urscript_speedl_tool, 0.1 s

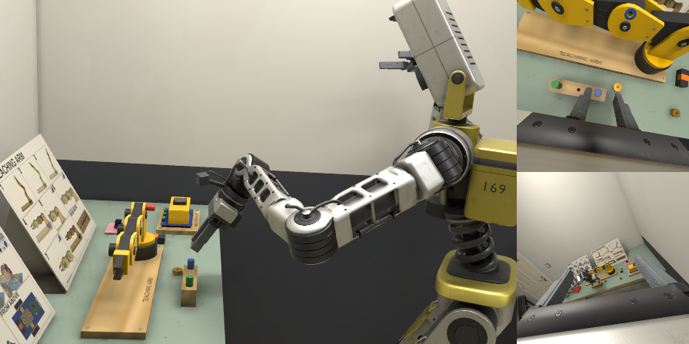R 391 56 1667, -97 7 -24, -21 31 93, 110. L -104 479 1225, -54 84 -5, -8 0 100, 40. Base. Camera 582, 2 24 97, 100 -7 0

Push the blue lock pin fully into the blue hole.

speedl(in_tool([0.000, 0.000, 0.000, 0.00, 0.00, 0.00]), a=5) # right
rq_move(0) # right
speedl(in_tool([-0.021, -0.015, 0.024, 0.00, -0.51, 0.00]), a=5) # left
rq_move(163) # left
set_base([0.000, 0.000, 0.00])
